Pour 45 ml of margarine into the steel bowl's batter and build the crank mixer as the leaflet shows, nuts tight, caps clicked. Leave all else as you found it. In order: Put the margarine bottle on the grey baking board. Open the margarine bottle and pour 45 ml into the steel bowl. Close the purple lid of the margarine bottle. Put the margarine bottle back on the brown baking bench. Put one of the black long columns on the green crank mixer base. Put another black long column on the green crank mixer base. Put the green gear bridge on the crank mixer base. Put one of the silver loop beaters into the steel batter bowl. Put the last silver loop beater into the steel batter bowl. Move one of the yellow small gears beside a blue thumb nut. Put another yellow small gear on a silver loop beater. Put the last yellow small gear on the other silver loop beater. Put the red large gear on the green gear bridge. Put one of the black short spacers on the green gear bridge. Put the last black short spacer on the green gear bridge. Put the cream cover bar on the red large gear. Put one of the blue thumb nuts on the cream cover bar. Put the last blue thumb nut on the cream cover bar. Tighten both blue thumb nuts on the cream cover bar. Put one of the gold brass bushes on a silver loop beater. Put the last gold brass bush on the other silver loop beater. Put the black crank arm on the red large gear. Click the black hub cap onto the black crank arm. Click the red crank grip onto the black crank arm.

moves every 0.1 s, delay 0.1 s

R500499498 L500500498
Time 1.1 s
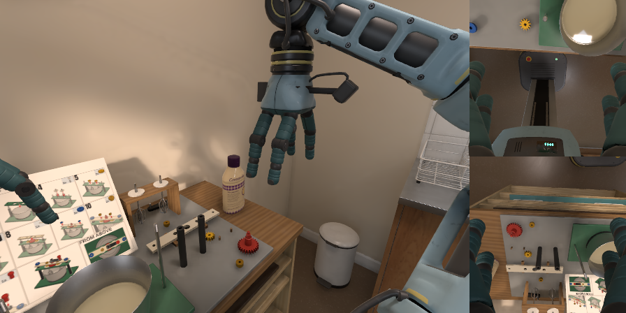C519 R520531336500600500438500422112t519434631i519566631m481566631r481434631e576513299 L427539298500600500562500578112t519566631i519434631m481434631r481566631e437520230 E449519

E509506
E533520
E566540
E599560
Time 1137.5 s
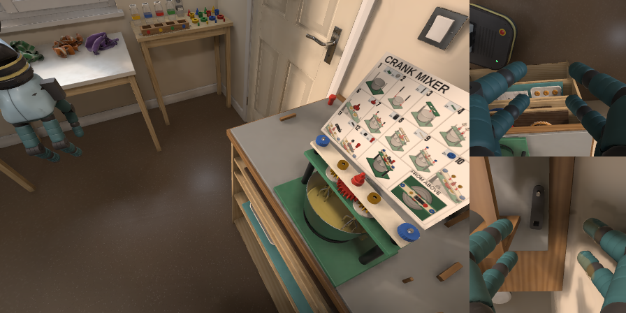C550 R685599293502600500590498544064t519460631i519541631m481539631r481460631e629551242 L420577323501600500466500594038t519527631i519473631m481473631r481527631e380547263 E500550

hold
Rm500515496
hold
hold
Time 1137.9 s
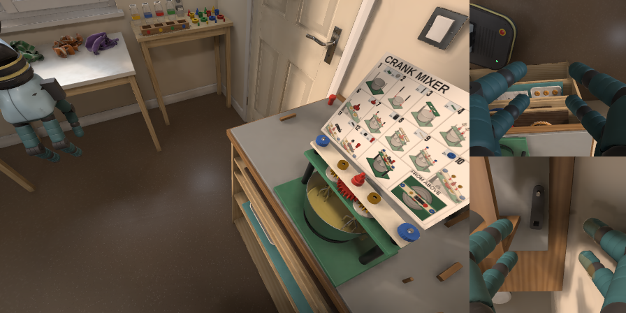C550 R685599293502600500590498544064t519460631i519541631m481540631r481460631e629551242 L420577323501600500466500594038t519527631i519473631m481473631r481527631e380547263 E500550

Ri500505499
hold
hold
hold
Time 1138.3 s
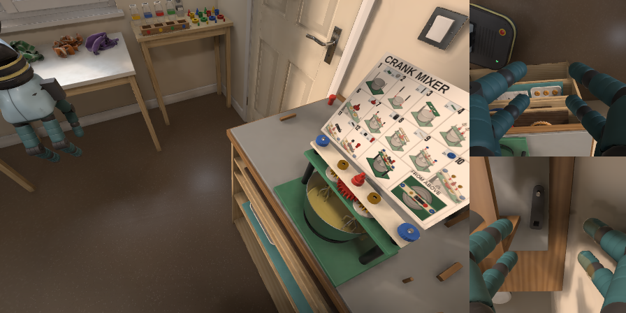C550 R685599293502600500590498544064t519460631i519541631m481539631r481460631e629551242 L420577323501600500466500594038t519527631i519473631m481473631r481527631e380547263 E500550

hold
Rm500516496
hold
hold
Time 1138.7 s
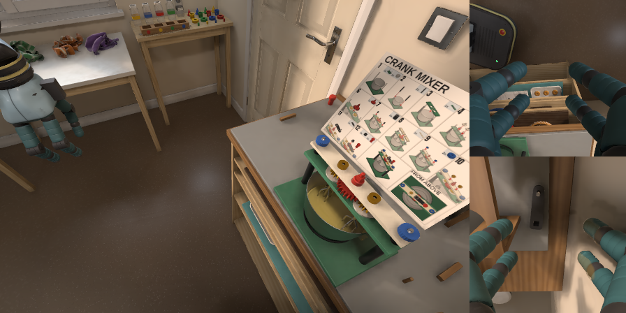C550 R685599293502600500590498544064t519460631i519541631m481540631r481460631e629551242 L420577323501600500466500594038t519527631i519473631m481473631r481527631e380547263 E500550

Ri500504500
hold
hold
Rm500517496
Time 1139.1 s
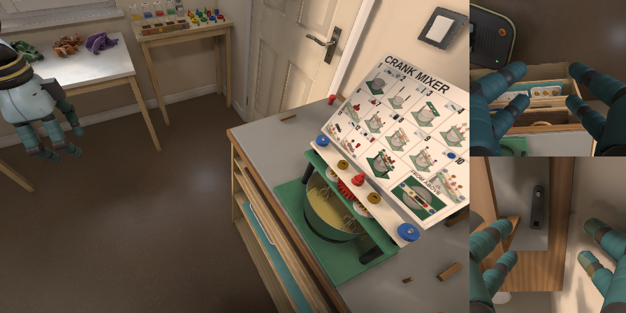C550 R685599293502600500590498544065t519460631i519542631m481539631r481460631e629551242 L420577323501600500466500594038t519527631i519473631m481473631r481527631e380547263 E500550

hold
Ri500502499
hold
hold
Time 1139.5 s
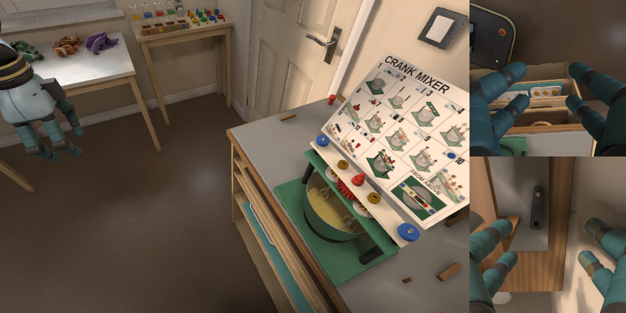C550 R685599293502600500590498544065t519460631i519541631m481540631r481460631e629551242 L420577323501600500466500594038t519527631i519473631m481473631r481527631e380547263 E500550

Ri500502499
hold
hold
hold
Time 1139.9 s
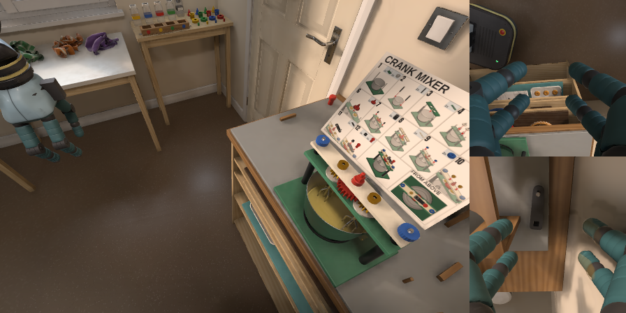C550 R685599293502600500590498544063t519460631i519540631m481540631r481460631e629551242 L420577323501600500466500594038t519527631i519473631m481473631r481527631e380547263 E500550

Ri500503500
hold
hold
hold
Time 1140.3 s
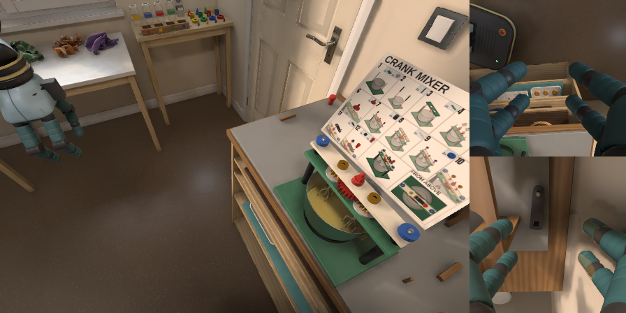C550 R685598293502600500590498544064t519460631i519540631m481540631r481460631e629551242 L420577323501600500466500594038t519527631i519473631m481473631r481527631e380547263 E500550

hold
hold
hold
hold
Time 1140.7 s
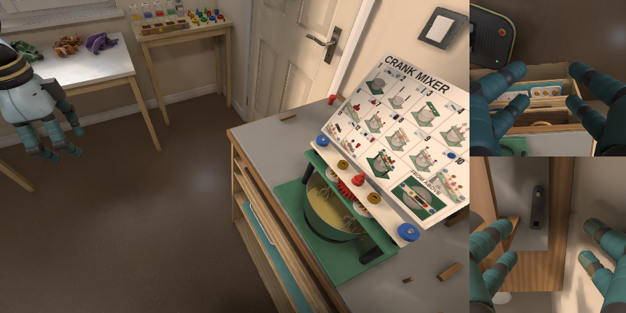C550 R685598293502600500590498544064t519460631i519540631m481540631r481460631e629551242 L420577323501600500466500594038t519527631i519473631m481473631r481527631e380547263 E500550

R505500499
R502500497
R499500496
R498500496i500501500
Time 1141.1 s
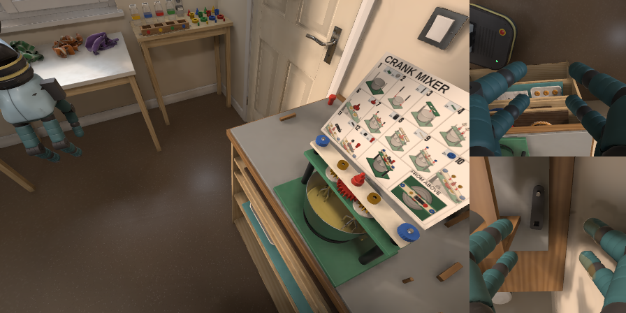C550 R685599292502600500590498544066t519460631i519542631m481545630r481460631e629551239 L421577323501600500466500594038t519527631i519473631m481473631r481527631e380547263 E500550

Ri500499500m500510497
R499499499i500498500m500506498
Rm500503499
Rm500500499
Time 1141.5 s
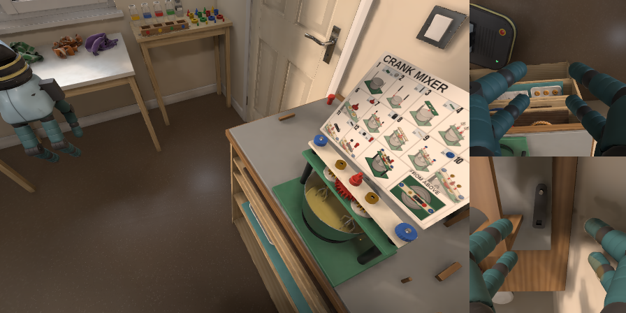C550 R684598291501600500590499544065t519460631i519541631m481551629r481460631e629551238 L420576321500600500465500594038t519527631i519473631m481473631r481527631e380547261 E500550

Rm500498500
Rm500496501
Rm500495501
Rm500495502
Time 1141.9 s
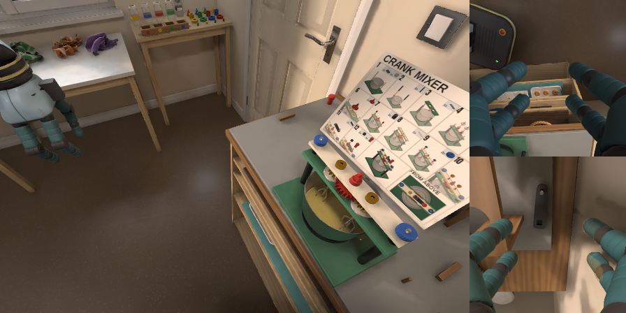C550 R684598291501600500590500544064t519460631i519541631m481547629r481460631e629551238 L420576321500600500465500594038t519527631i519473631m481473631r481527631e380547261 E500550

Rm500495502
Rm500495501
hold
hold
